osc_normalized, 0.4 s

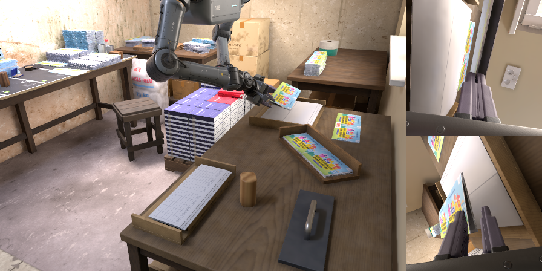R 317 8 125, 27 75 -60, -20 -57 -80, 22. L 247 212 112, 94 23 -23, 23 6 97, 1. Base. Camera 906 -1266 619, -55 72 -43, 80 60 -3

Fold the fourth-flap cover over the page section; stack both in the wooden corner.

[-0.158, -0.448, -0.009, 0.204, -0.083, -0.515, 0.53, 0.423, 0.343, 0.039, -0.026, 0.074, 0.292, 0.99, 0.000, 0.000, 0.000]
